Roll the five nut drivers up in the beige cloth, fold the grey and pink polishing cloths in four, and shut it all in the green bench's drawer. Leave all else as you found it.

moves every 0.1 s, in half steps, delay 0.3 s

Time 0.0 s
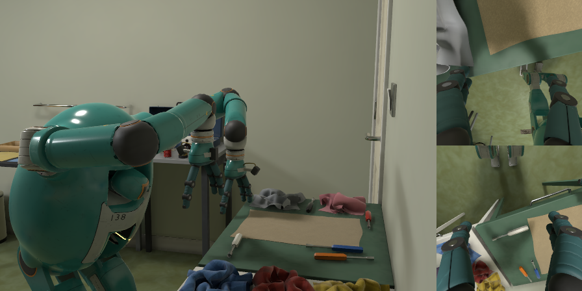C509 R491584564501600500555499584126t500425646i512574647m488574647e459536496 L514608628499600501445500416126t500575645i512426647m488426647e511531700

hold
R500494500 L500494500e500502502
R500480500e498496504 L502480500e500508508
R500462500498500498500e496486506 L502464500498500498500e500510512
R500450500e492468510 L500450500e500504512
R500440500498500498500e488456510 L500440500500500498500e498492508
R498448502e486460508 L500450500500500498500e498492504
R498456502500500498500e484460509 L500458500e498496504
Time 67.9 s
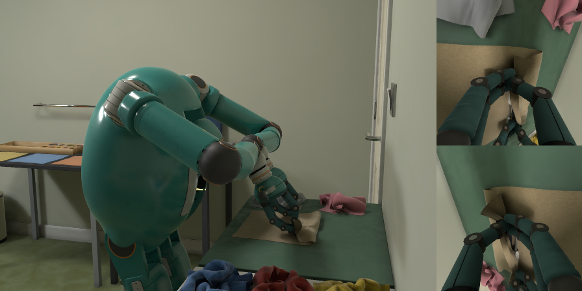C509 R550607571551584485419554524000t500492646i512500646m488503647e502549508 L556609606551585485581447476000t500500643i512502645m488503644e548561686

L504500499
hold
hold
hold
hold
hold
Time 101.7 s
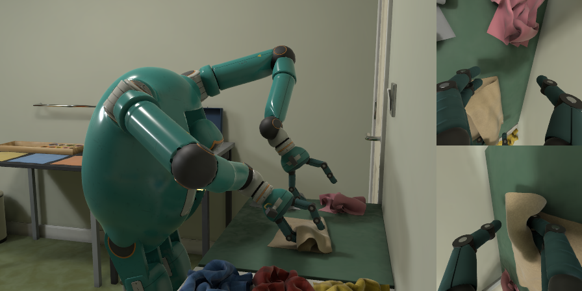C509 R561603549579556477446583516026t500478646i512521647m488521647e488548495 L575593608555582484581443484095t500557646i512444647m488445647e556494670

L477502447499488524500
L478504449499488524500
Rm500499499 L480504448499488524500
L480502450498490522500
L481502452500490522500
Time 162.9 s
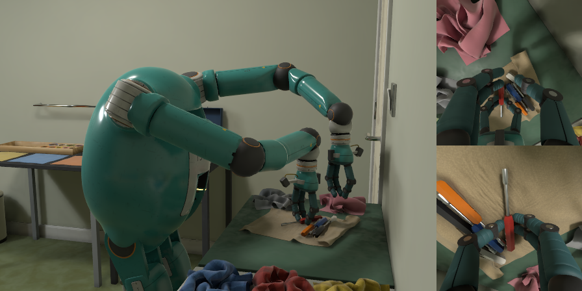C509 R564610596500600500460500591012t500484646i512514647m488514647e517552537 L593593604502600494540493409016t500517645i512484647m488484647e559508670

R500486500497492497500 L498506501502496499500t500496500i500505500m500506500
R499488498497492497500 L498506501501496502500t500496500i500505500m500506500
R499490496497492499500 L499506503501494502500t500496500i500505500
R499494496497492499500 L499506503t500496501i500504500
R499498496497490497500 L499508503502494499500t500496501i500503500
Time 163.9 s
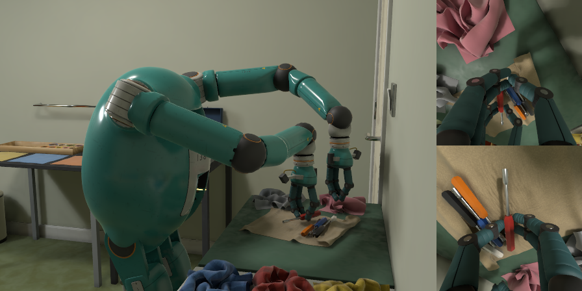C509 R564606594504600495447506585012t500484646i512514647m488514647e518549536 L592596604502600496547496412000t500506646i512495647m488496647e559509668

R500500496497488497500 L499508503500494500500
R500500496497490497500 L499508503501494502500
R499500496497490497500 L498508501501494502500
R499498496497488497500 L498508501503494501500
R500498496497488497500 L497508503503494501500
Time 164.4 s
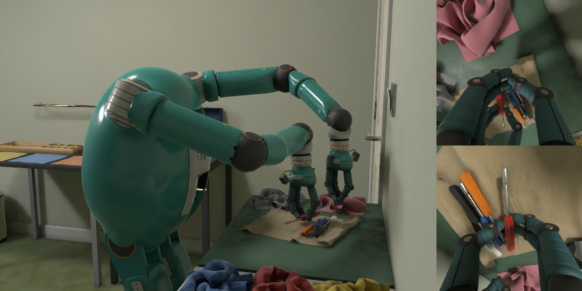C509 R564606593508599492440511579012t500484646i512514647m488514647e518548535 L592598605502600497552496415000t500506645i512497646m488497646e559510668

R500500496497488497500 L497508503502494499500
R500500496497490497500 L499508503500494500500
R499500496497490497500 L498506501501494502500
R499500496496488495500 L498508501503494501500
R500500496496488495500 L499508503502494499500
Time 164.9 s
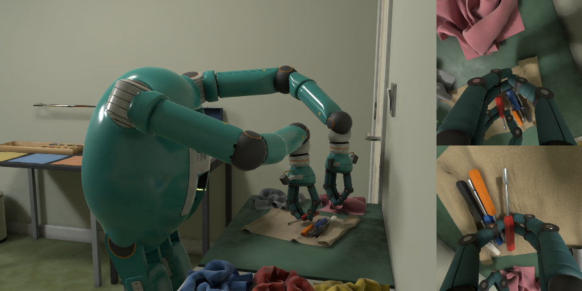C509 R564606592512599490432516571012t500484646i512514647m488514647e518547534 L591600606501600499557498418000t500506645i512497646m488497646e559511667

R500500496497490497500 L499508503500494500500
R500500496497490497500 L499510503501494502500
R500500496497488497500 L500514500
R498500494495488498500 L499516498
R499498496497490497500 L497516499
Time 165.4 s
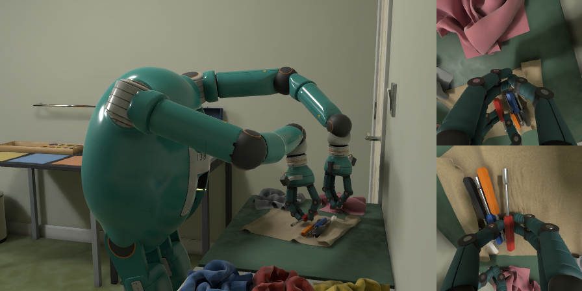C509 R564606591517598488425521563012t500484646i512514647m488514647e518546532 L591602606500600500562500421000t500506645i512497646m488497646e559512667

R499500498497490497500 L498516501e500502494
R501504497497492497500 L498514501
R501508497496494495500 L500512500
R501510497496496495500 L500512500
R502510499499496496500 L500510500
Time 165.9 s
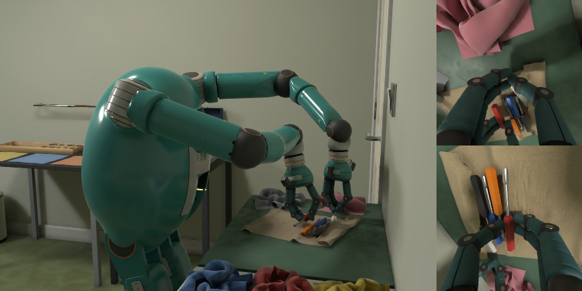C509 R564606590521597486420525554012t500484646i512514647m488514647e517545531 L590606606500600500563500422000t500506645i512497646m488497646e559514665

R504508499499496496500 L500508500
R501508497499498496500 L500508500
hold
R500502500
hold
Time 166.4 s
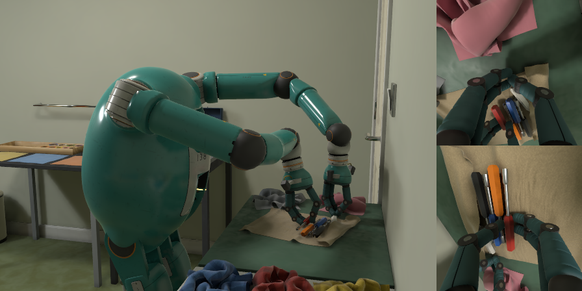C509 R565608589526595485419530550012t500484646i512514647m488514647e517546530 L590609606500600500563500422000t500506645i512497646m488497646e559516665

hold
hold
hold
hold
hold
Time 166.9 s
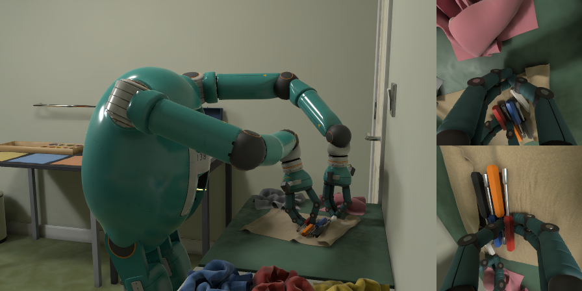C509 R565609589526595485419530550012t500484646i512514647m488514647e517546530 L590609606500600500563500422000t500506645i512497646m488497646e559516665

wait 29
Rt500510496i500492497m500492497 L499500496
Rt500503499i500498499m500498499 L497500493
Rt500499500i500501500m500501500 L496500491
Rt500498500i500502500m500502500 L496500489
Rt500497500i500503500m500503500 L495500487
Rt500497500i500503500m500503500 L496500484
L496500484
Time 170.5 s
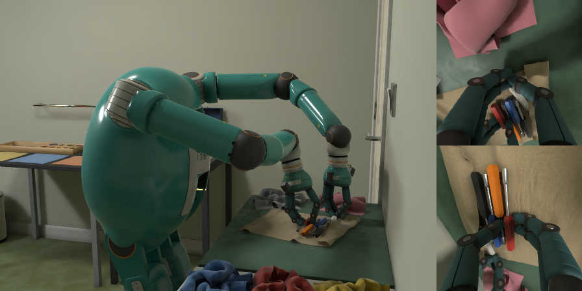C509 R565609589526595485419530550016t500482646i512515647m488516647e517546530 L589609604500600500563500422000t500506645i512497646m488497646e559516663

Ri500502500 L497500486
L495500487
L495500487
L496500489
L499500492
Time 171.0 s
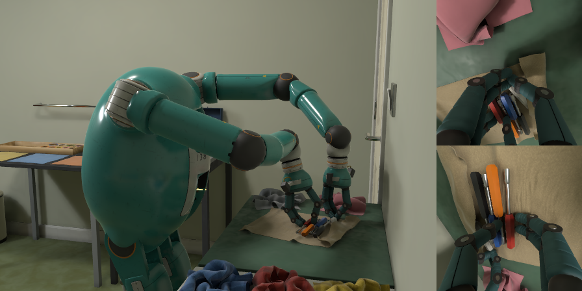C509 R565609589526595485419530550021t500480646i512518647m488518647e517546530 L588609601500600500563500422000t500506645i512497646m488497646e559517660

L499500496
L499500498
hold
Rt500501500
hold
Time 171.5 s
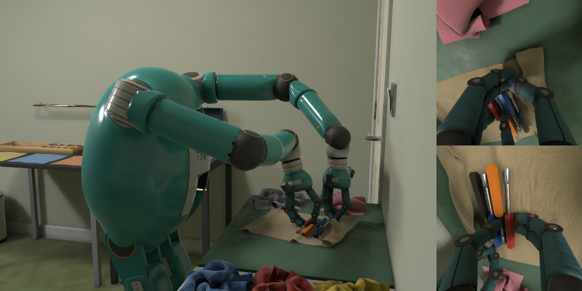C509 R565609589526595485419530550021t500479646i512518647m488518647e517546530 L588609599500600500563500422000t500506645i512497646m488497646e559517659

hold
hold
hold
hold
hold
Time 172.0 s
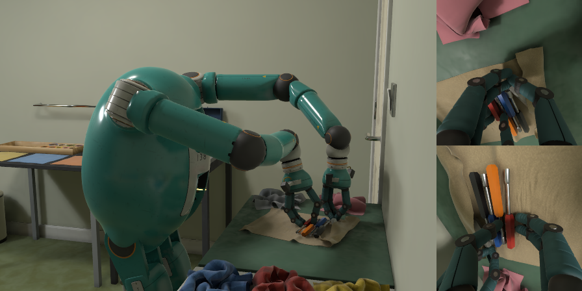C509 R565609589526595485419530550020t500480646i512518647m488518647e517546530 L588609599500600500563500422000t500506645i512497646m488497646e558517658

hold
hold
hold
hold
hold
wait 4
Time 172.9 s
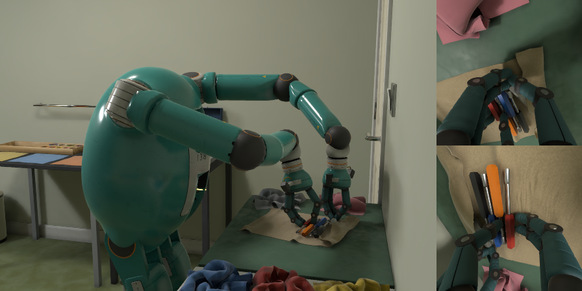C509 R565609589526595485419530550020t500480646i512518647m488518647e517546530 L588609599500600500563500422000t500506645i512497646m488497646e559517658

hold
hold
hold
hold
hold
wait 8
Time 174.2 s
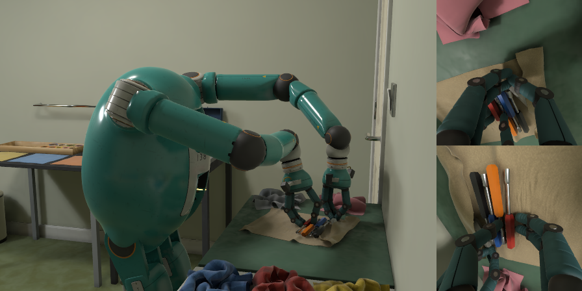C509 R565609589526595485419530550020t500480646i512518647m488518647e517546530 L588609599500600500563500422000t500506645i512497646m488497646e558517658

hold
hold
hold
hold
hold
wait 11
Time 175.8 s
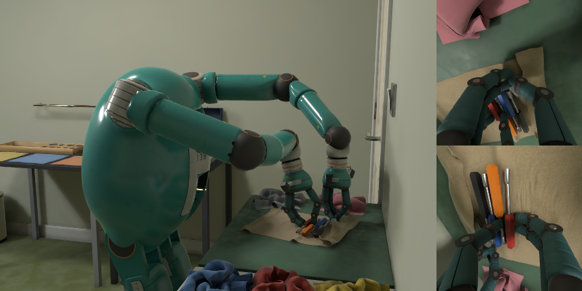C509 R565609589526595485419530550020t500480646i512518647m488518647e517546530 L588609599500600500563500422000t500506645i512497646m488497646e558517658

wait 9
R498490501t500498500i500502500m500502500 L501490502t500499499i500500499m500500499
R496478501 L500480506t500505500i500494500m500494500
R496468495 L503472507499498498500t500511501i500487501m500487501
R497466488501498502500 L505474507499496498500t500514501i500485501m500485501
R502470473503498507500 L509480505499490498500
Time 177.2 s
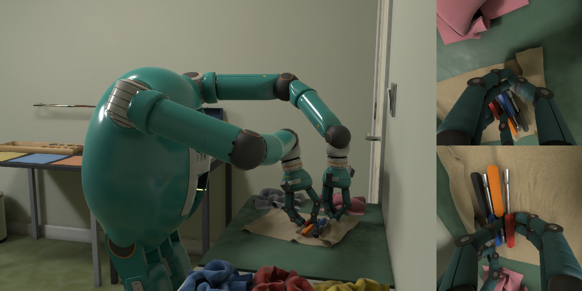C509 R564607589526595485419530550023t500479646i512520647m488520647e517545530 L588607599500600500563500422000t500507645i512496646m488496646e559515659

R507474458504498511500 L508488503497484499500
R508476450507498512500 L510490505497482499500t500502500
R508476450506498510500 L512490504497482499500
R509482447506498510500 L511492502499482496500
R511490446506498510500 L511492500499484496500
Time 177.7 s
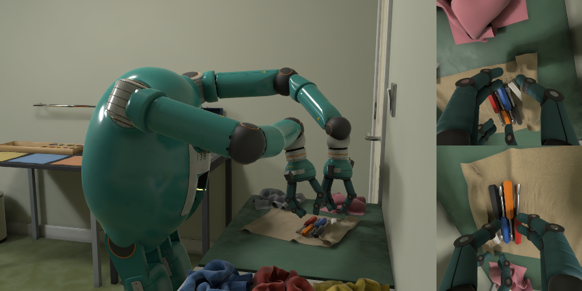C509 R565599581520597488416523550024t500479646i512520647m488520647e515540523 L590602601502600499570498429022t500520646i512481647m488481647e559512662

R511498446506500510500 L511490502497484497500
R512504448506500509500 L511490502497482497500
R513506450505500507500 L511492502497484499500
R510506455503500507500 L510492503499486498500
R507504463502500506500 L507494502499488498500
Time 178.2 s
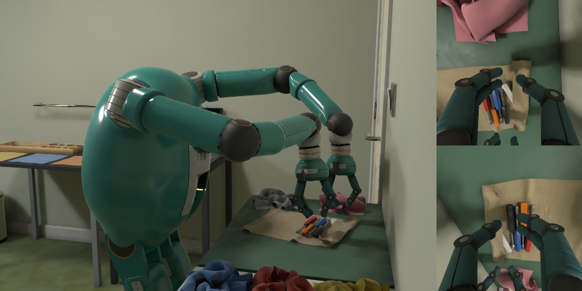C509 R568597566511599494414513550024t500479646i512520647m488520647e511538515 L593600601505600497581494442022t500520646i512481647m488481647e559510663

R504502473503500503500 L504496500499492498500
R502502484 L503498501
L503498501500498500500
L500500500
hold
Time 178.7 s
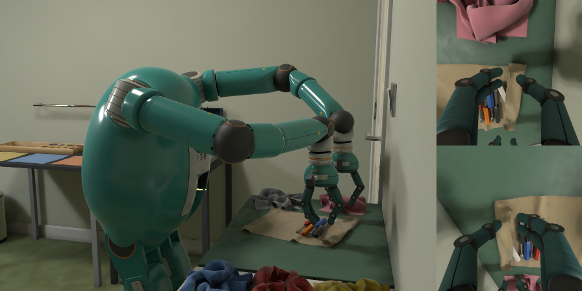C509 R569598558507600496414508550024t500479646i512520647m488520647e509538511 L595598601506600497586493449022t500520646i512481647m488481647e559509663

R500500500501500502500t500499500i500501500m500501500 Lt500501500i500499500m500499500
R501504497501500504500 L501504497501500502500
R503510497502500506500t500499499 L503510497502500506500
R502516495506500509500 L504516494504500509500i500499500
R502520493506500510500 L503518492506500510500
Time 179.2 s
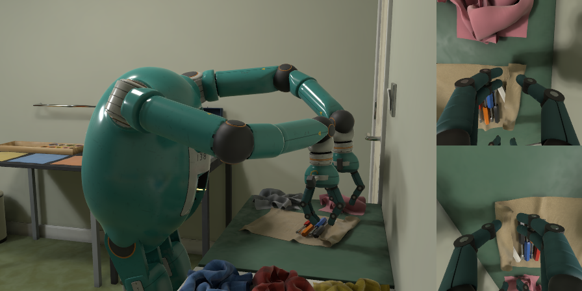C509 R570598557505600497414506550025t500478646i512521647m488521647e509538511 L595598601506600497586493450023t500521646i512480647m488480647e559510663

R501520491506500510500 L505518491506500510500
R501520491506500510500 L504520494506500510500
R500524494506500509500 L502524495506500509500
R500528496502500506500 L502526495
R501528497 L501526497501500502500
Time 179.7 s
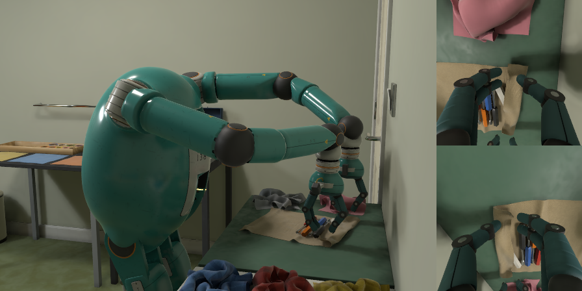C509 R570603556496600502414495550026t500477645i512521647m488521647e510540513 L596603600496600502586504450024t500521646i512480647m488480647e558517655

R502522499 L500522500
R500512500
hold
L502500499
hold
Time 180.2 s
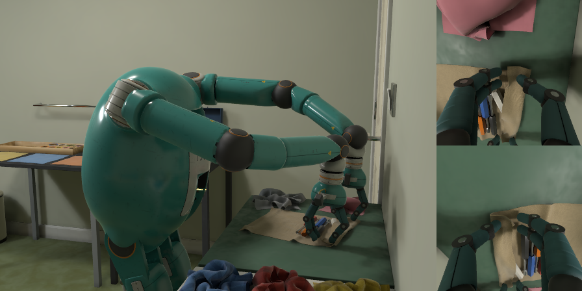C509 R570609555493600503414493550026t500477645i512521647m488521647e510543515 L596609599494600503586507450024t500521646i512480647m488480647e557523652

hold
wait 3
R500502500
hold
R500504500 L501502502
hold
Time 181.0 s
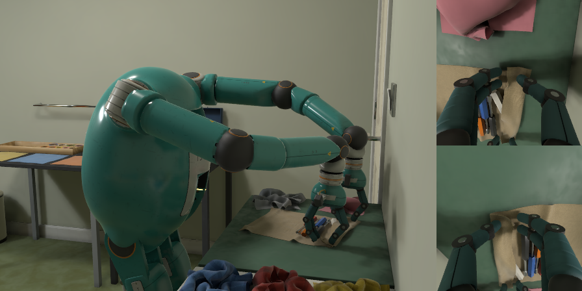C509 R570609555493600503414493550026t500477645i512521647m488521647e510543515 L596609599494600503586507450024t500521646i512480647m488480647e557523652

L500502500
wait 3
R500502500t500500501 Lt500501500
L500502500
R500504500
Rt500499500
hold
hold
Rt500504500i500494499m500494499 Lt500495500i500506500m500506500
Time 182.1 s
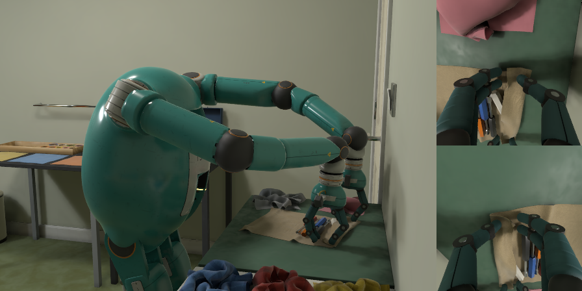C509 R570610555494600503414493550026t500478645i512521647m488521647e510544515 L596610599494600503586507450024t500521645i512480647m488480647e557523652

R502502499 L502500499
R504502499i500494500m500494500 L504500499t500495500i500506500m500506500
R504502499t500504500i500495500m500495500 L505500496t500495500i500506499m500506499
R504500499t500504500i500496500m500495500 Lt500495500i500506499m500506499
R504500499i500495500m500495500 L504502499t500495500i500506500m500506500
R504502499t500504500i500495500m500495500 L506502498t500495500m500505500
R504502499t500504500i500495500m500495500 Lt500495500i500504500m500505500
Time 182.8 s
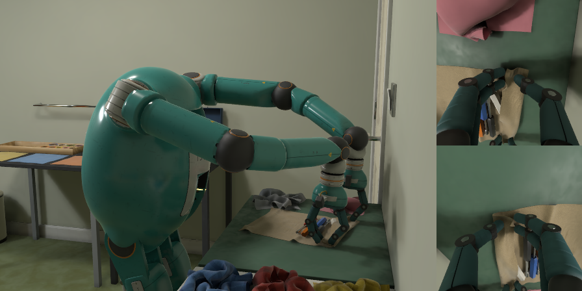C509 R571610554494600503414493550014t500483645i512514647m488514647e510544515 L597610599494600503586507450011t500515645i512487647m488487647e557524651

R504502499i500495500m500495500 L503500497t500496500i500505500m500505500
R503502497t500504501i500495500m500495500 L504502499t500495500i500505500m500505500
Rt500504501i500495500m500494500 L504502499t500495500i500505500m500506500
R502502499i500495500m500494500 Lt500494499i500506499m500506499
Rt500505500i500494500m500494500 Lt500494497i500506497m500507497
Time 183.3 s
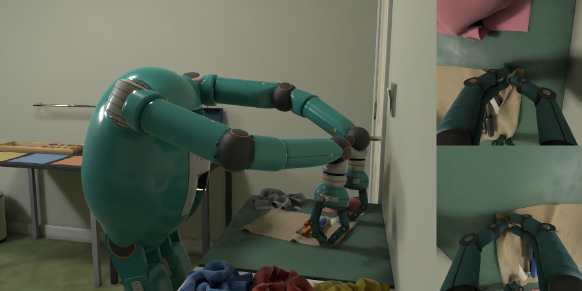C509 R572610554493600503414493550002t500489645i512508647m488508647e510543516 L598610598494600503586507450000t500509646i512493647m488494647e556525649

Rt500506499m500495499 Lt500485493i500513494m500514493
Rt500505498i500495498m500494497 Lt500478488i500519491m500520490
Rt500514493i500488494m500486493 Lt500477487i500519490m500520489
Rt500521488i500482490m500480490 Lm500520490
Rt500523487i500481490m500479489
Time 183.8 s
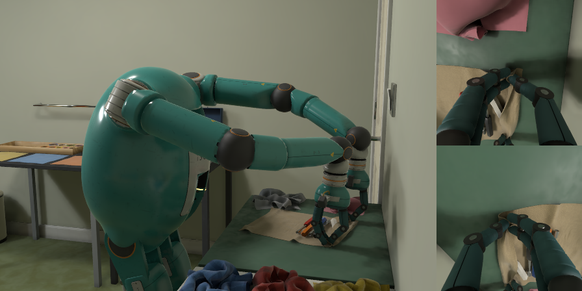C509 R572610554494600503414493550000t500491647i512504648m488505649e511543516 L598610598494600503586507450000t500507646i512495647m488495648e556525649

Ri500483491 Li500517491
hold
hold
hold
hold
